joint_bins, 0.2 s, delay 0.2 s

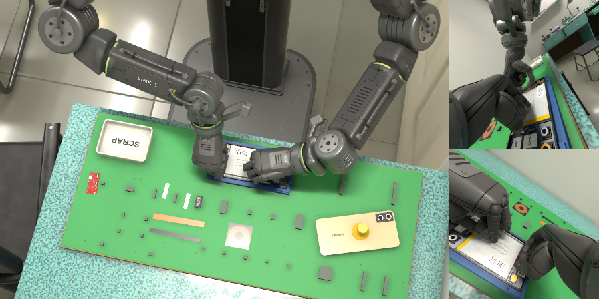R joints 43 18 -87 97 15 -70 91, 421 56 28, -13 21 -97, 99 1 -13, 0, tips 14 32 91, 16 45 91, 5 37 59, -8 35 52, -18 33 47. L joints 5 33 -25 92 90 -57 -70, 415 119 37, 3 -39 -92, -29 88 -38, 0, tips 17 -37 67, 14 -43 105, 5 -36 63, -8 -34 55, -19 -33 50. Torso joints 898. Base. Camera 871 204 1462, -32 -10 -94, -22 98 -3

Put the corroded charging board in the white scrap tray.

127 129 123 136 113 118 130 46 128 128 128 128 128 128 128 128 130 128 128 129 128 128 129 128 128 128 128 128 128 128 0 128 128 128 128 128 128 128 128 128 128 128 128 128 128 128 128 128 128 128
